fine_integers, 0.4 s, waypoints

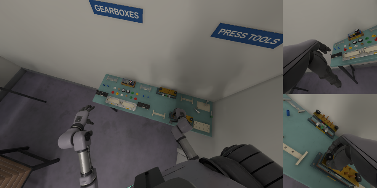R 242 -341 81, 0 1 -100, 82 -57 0, 18, tips 8 31 123, 22 63 125, 5 65 125, -11 40 59, -27 38 54. L 436 277 232, 21 -9 -97, -94 24 -23, 96, tips 15 12 123, 26 -105 124, 5 -106 125, -16 -106 122, -40 -102 103. Base. Camera 213 -19 933, 34 -12 -93, -35 -94 0
24211,-34052,8053,-27735,-14577,-104,1818,809,3069,12330,2188,6284,12479,500,6490,12505,-1148,4046,5936,-2723,3801,5440,43607,27693,23174,-18443,23827,-3036,9600,1502,1199,12308,2592,-10543,12444,500,-10619,12530,-1612,-10636,12167,-3972,-10202,10318,0,0,0

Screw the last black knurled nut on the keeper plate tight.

24174,-34208,8059,-30569,-6945,20,318,2268,6773,10520,2090,4504,11783,500,4521,11595,-1150,4160,5658,-2740,3976,5135,43567,27592,23123,-18450,23839,-3043,9600,1500,1194,12310,2592,-10540,12445,500,-10616,12531,-1612,-10635,12167,-3972,-10201,10319,7,0,-3
